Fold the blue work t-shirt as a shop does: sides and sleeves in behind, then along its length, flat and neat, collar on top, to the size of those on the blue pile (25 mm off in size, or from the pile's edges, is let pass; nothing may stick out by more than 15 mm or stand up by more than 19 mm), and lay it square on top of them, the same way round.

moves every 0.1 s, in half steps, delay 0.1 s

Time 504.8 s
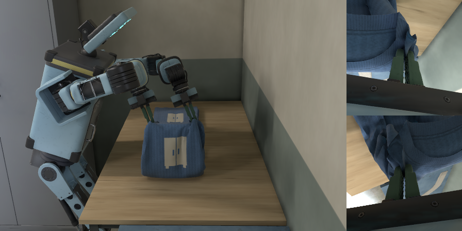C520 R474642624535588468594465507005e456577565 L518641624535588468594465507005e477599715

L500508502
hold
hold
L500500500
hold
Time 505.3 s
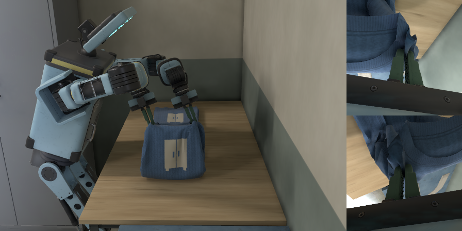C520 R474644625535589470594465506005e456578565 L518643625535589470594465506005e477600716

hold
hold
hold
hold
hold
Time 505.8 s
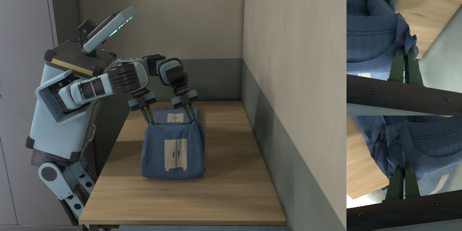C520 R474644625535589470594465506005e456578565 L518643625535589470594465506005e477600716

hold
hold
R500504512506500502500 L500504512506500502500
R501508524510500504500 L501508524510500504500
R501510528512500504500 L501508528512500504500
R501508528514502504500 L501508528514500504500
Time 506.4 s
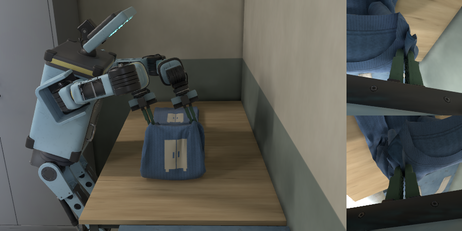C520 R474645627534590473594466505005e457579566 L518644627534590473594466504005e477600716

R501508528514502504500 L501508526514500504500
R501510526512500504500 L501510524514500506500
R501510528512500504500 L501510526514500504500
R501508528514502504500 L501508528512500504500
R501508528514502504500 L501508528512500504500
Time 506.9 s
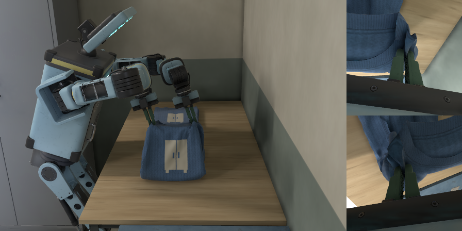C520 R475648635530594484595469500005e459582567 L518646635530594485595470500005e477599716

R501510526512500506500 L501510528514500504500
R501512526514500506500 L501514526514500506500
R501516528514500506500 L501516526514500506500
R501518528514500506500e504514500 L501520526514500506500e500498496
R501518526514500506500 L501520526514500506500
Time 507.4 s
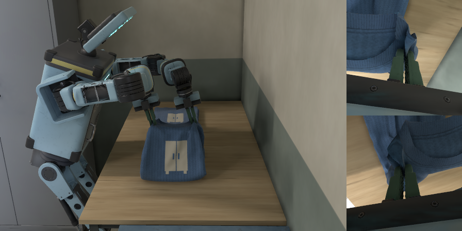C520 R475651642526597496597474496005e460586567 L519649642525597497597475496005e477599716

R499518526514500506500 L501518528514500506500
R501518526514498506500 L501518528514500506500
R501518528514498506500 L501520528514498506500
R501518528514500506500 L501518526514498506500
R501518526516500505500 L501518526514500506500
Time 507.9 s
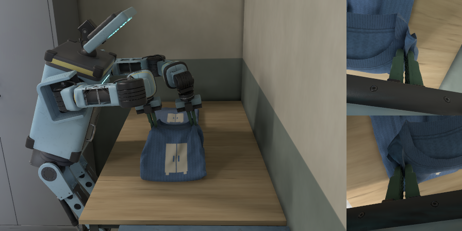C520 R475656650520597509598480494005e462591567 L519654650520597510598480494005e477600715

R501518526514500506500 L501520526514500506500
R501518526514500506500 L501520526514500506500
R501516526514500506500 L501516524512500506500
R501510516 L501510516508500504500
R500504504
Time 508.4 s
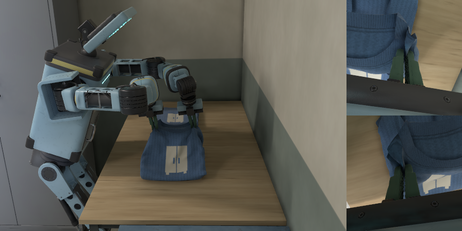C520 R475661657515596522599486491005e463598567 L519659657515596522599486492005e477603714

hold
hold
hold
hold
hold
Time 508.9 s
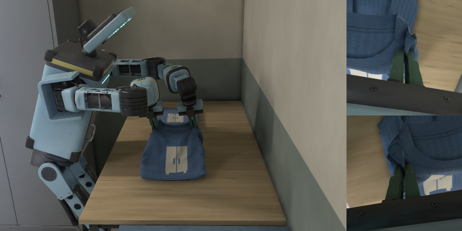C520 R475661657515596523599487491005e463599567 L519660657515596524599487492005e477603713

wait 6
R500514514504498502500 L500514514504498502500
R501528526508498506500 L501528526506498504500
R501534530508498506500e511522516 L503536532508498506500
R501532530506498506500 L503534532508500506500
R501532530506498506500 L501532530506500506500
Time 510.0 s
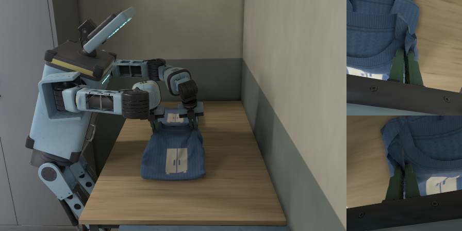C520 R475666662512595527599490492005e464602570 L520664662512595527599490493005e477605715

R499532530508498506500 L499532530506498506500
R501532530508500506500 L501534530508498506500
R501534530506500506500 L501534530506498504500e502510508
R501534526500498504500 L501532526500498504500
R501534522494498504500 L501532524494500504500
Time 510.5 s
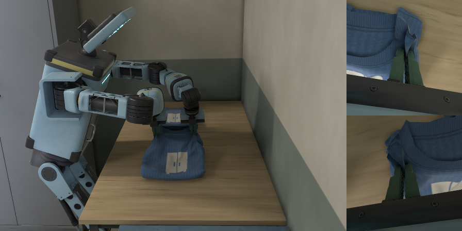C520 R476675670507594533600496493005e467610575 L520674670507594534600495493005e477610717

R501534520492500504500 L501534522492500504500
R501532520492500504500 L501534520490498504500
R501534520490498504500 L501534520490498504500
R501534520490498504500 L501534522490500502500
R501534522492500502500e511508542 L501534522490500502500
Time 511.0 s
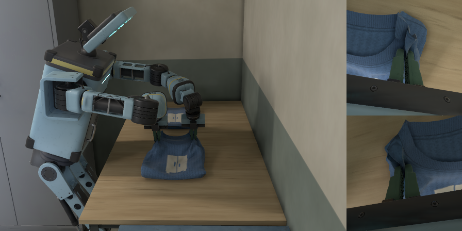C520 R476684676503596527600499494005e471614585 L520683676503596527600499495005e479615726

R501534520490500502500 L501534520490498504500
R500530514486500502500 L500530514488498502500
R500526508484500503500 L500526510484500501500
R502524506482500501500 L500524508482500501500
R500524506482500501500 L500524508482500501500
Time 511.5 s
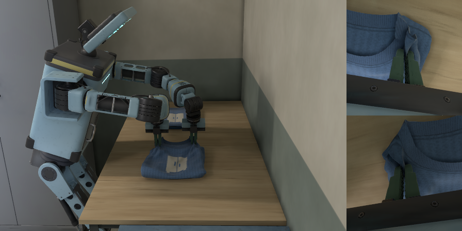C520 R476693680500599516600501495005e473617597 L520691680501599516600500495005e479620735

R500526508482500501500 L500524506482500501500
R500524506482500501500 L502522506482500501500
R500514504 L500514504488500500500
R500504502496500500500
hold
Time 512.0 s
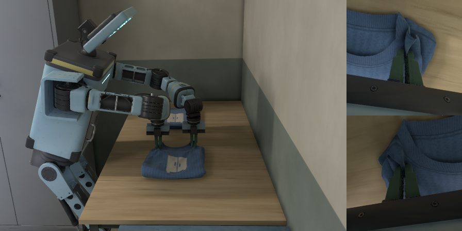C520 R476699682500600501600500495005e474618608 L520697682500600500600500495005e477625744

hold
hold
hold
hold
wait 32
R502506500 L502508500
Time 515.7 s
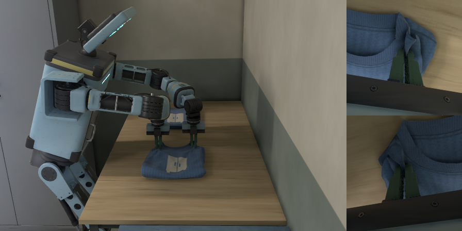C520 R476699682500600500600500495005e474618608 L520697682500600500600500495005e477625744

R504512500 L504514500
R504514500 L506516500e502500492
R504514500 L506512500
L502506500
hold
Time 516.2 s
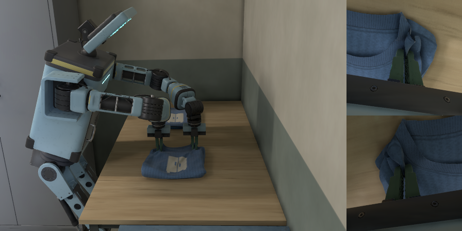C520 R477702682500600500600500495005e474620608 L521700682500600500600500495005e478625742

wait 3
L502502500
hold
R500504500 L500504500
hold
R500502500
hold
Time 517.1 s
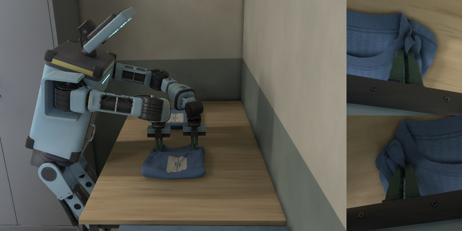C520 R477702682500600500600500495005e474620608 L521700682500600500600500495005e477626742

R498502498500500500510 L504502500500500500510
R496502498500500500508 L506502500500500500508
R492502500500500500507 L508502500500500500514
R490502500 L510502500
R490502500500498500515 L510502500500500500508
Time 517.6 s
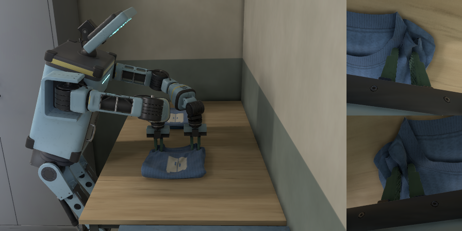C520 R476702682500600500600500494020e474621608 L523701682500600500600500495021e478626742

R490500500 L510500500
R490500500500500500508 L510500500500500500508
R492500500 L510500500
R492502500500500500507 L508502500500500500507
R490502500 L510502500
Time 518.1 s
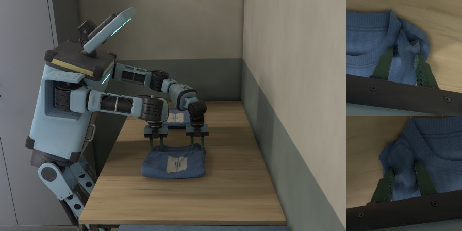C520 R473702682500600500600500495043e474621608 L525701682500600500600500495043e478626739

R492500500 L508500500
L504498502
L502498502
hold
hold
hold
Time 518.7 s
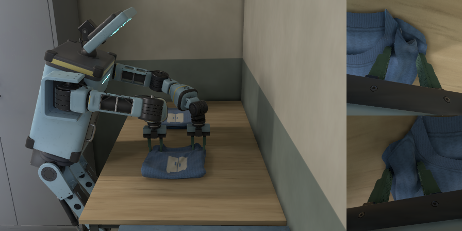C520 R472702682500600500600500495044e474621608 L526700682500600500600500495044e478626738

hold
hold
hold
hold
L500500500
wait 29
R500502500500500498500 L500504500500500502500
R500504500500500494500 L500508500500500506500
R500506500500500492500 L500510500500500508500
R500508500500500492500 L500510500500500508500
R500506500500500494500 L500510500500500506500
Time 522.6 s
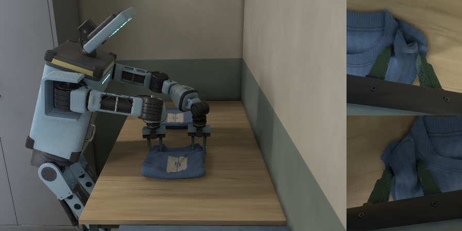C520 R472703682505600500600495495044e474621608 L526701682495600500600505495044e477627736

R500506500
L500508500
R500506500
R500508500 L500510502
R500508500500500500494 L500510502502500500494
R502506500 L498510500
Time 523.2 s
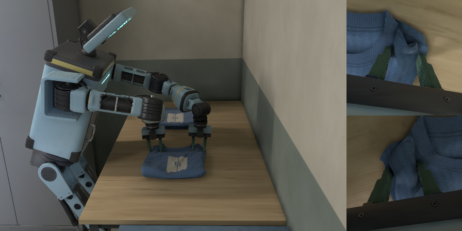C520 R472703682507600500600493495043e474621609 L526702682493600500600507495044e477628734

R506508500500500500493 L496510500500500500490
R508508500 L494510502
R506506498500500502493 L494510502500500500490
R508506498 L492510500500500502490
R508508500500500502493 L492510502500500500494
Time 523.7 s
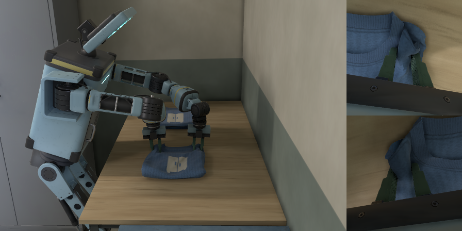C520 R473703682507600500600493495026e474621609 L525702682493600500600507495026e477628735

R510508500 L492510502
R508508500500500500493 L492510502502500500492
R508508498 L492510500
R508508498500500502492 L492510500500500502493
R510506498500502502492 L492510502500500502493
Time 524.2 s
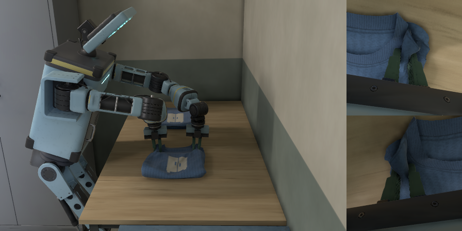C520 R475703682507600500600493495010e474621609 L523702682493600501600507495009e477628737

R508508498500502500495 L494510502
R506508498500500500495
hold
L498510500500500500500
L496512500
hold
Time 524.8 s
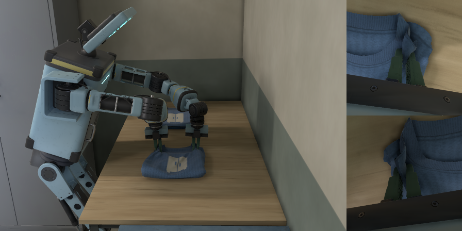C520 R476703682507600500600493495008e474621609 L522702682493600500600507495008e477628738

hold
L498510502500500502508
L502510502
L506508502502500500515
L510508502502500500500
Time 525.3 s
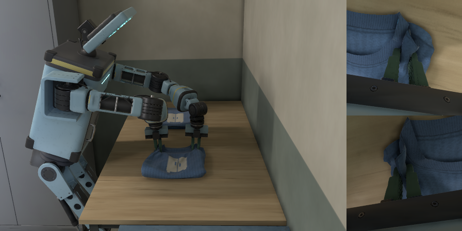C520 R476703682507600500600493495008e474621609 L522702682493600500600507495016e477628738

L512510500500500502510
L512510500500500504500
L512510502500500506509
L512510502500500506500
L510510502502500506500
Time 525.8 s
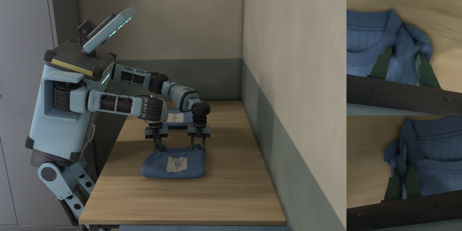C520 R476703682507600500600493495008e474621609 L525701682491600500599509495043e477628734

L508510502502500508500
L504512502500500508500
L502512502500500506500
hold
hold
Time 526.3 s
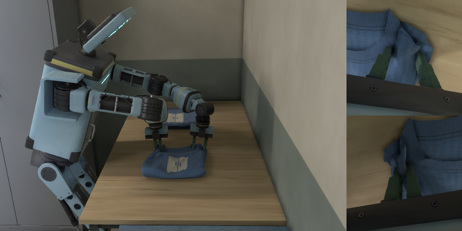C520 R476703682507600500600493495008e474621609 L526701681485599501599515495043e476628728

hold
L502512502
hold
hold
L502510502
hold
hold
hold
L502512502
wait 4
L498512502500500502494
L496512502500500504490
L494512502
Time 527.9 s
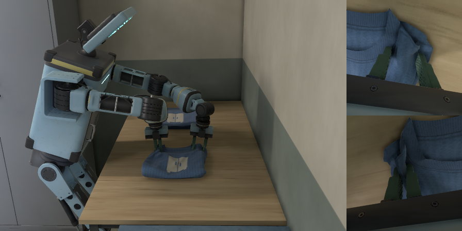C520 R476703682507600500600493495008e474621609 L526701681484599501599516495036e476628728

L490512502500500506491
L490512502
L490512500500500506494
L490512500500500506500
L490512500500500506493
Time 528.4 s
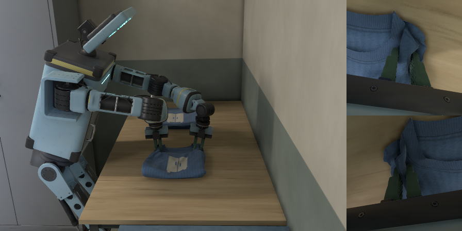C520 R476703682507600500600493495008e474621609 L525701682481598501598519495021e476629728

L490512502502500506500
L490512502502500506492
L490512500500500504492
L492512500
hold
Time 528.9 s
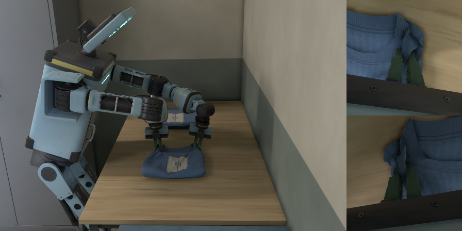C520 R476703682507600500600493495008e474621609 L523701682478598501597522495008e476629727

hold
L496512502
hold
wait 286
R502500500502500500500 L496504502502500500500
R502492500 L496496502504500498500
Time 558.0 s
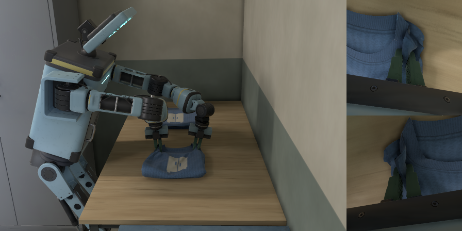C520 R476703682507600500600493495008e474621609 L523701682478598501597522495008e476629728

R502486500504500500500 L498490502506500498500
R500484502504500500500 L498484502506500498500
R498484502504500500500 L498482502504500498500
R498482502504502502500 L498482502504500496500
R498476502508502502500 L498478504506500496500
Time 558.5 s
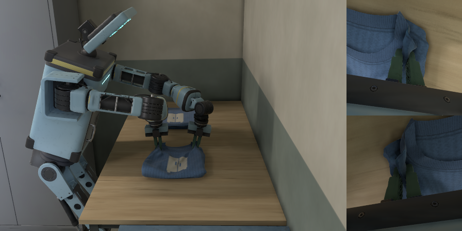C520 R476699682508600503600493495008e474619606 L522698682480598505598520496008e477627730

R498472504510500500500 L498472504510500496500
R496470504510500500500 L498468502510500496500
R496470504508500500500 L498470502508500496500
R496470504508500500500 L498470504508500496500
R496470506510500500500 L498470504510502496500e504474500
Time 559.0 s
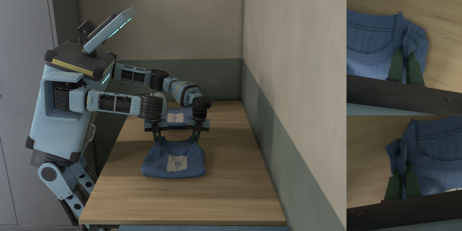C520 R476691683508599511600493494008e474616602 L521690683484598512599516497008e478623732

R498470504510500500500 L498470504510502496500
R498472504508500502500 L498470504508500496500
R498482502 L498482502
R498494502502500500500 L500494502502500500500
L500502500
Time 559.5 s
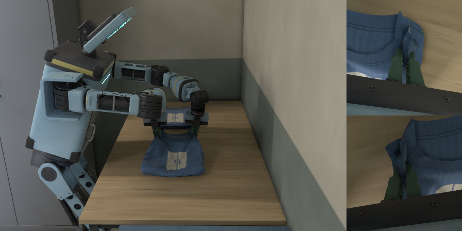C520 R475684684507598518600494493008e474614598 L521683684488597519599513497008e479617733

hold
hold
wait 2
R500502500
hold
hold
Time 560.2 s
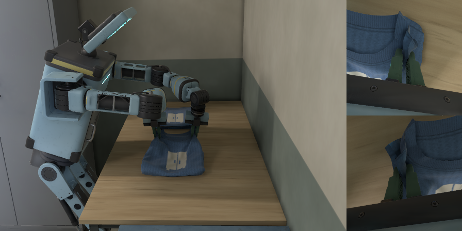C520 R475684684508598519600493493008e474614597 L521683684488597520599513497008e479617732

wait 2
R498512504496500500500e503498516 L500512504496500498500
R498524508492500500500e503502528 L500522508492500496500
R498528512490500500500 L502526512490500496500
R498526510490500500500 L502524510490500498500
R498526508490500500500 L500528508490500498500
